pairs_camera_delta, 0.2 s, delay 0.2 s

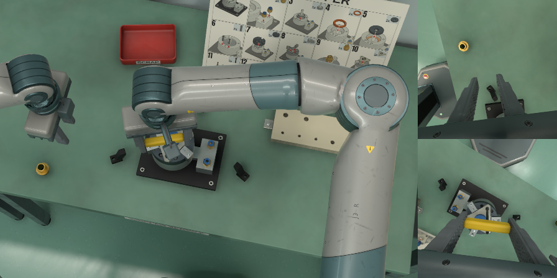R -90 6 1178, -1 32 95, -99 15 -6, 79. L -305 -20 1237, -1 32 95, 20 -93 31, 36. Base. Camera 1328, 1 -32 -95

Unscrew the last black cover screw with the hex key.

R: position x=+0 y=-2 z=-6 rotation rx=+0.2 ry=-8.8 rz=-26.4 grip=-10 | L: position x=+0 y=+0 z=+0 | base forward=+0 left=+0 turn_left=+0.0
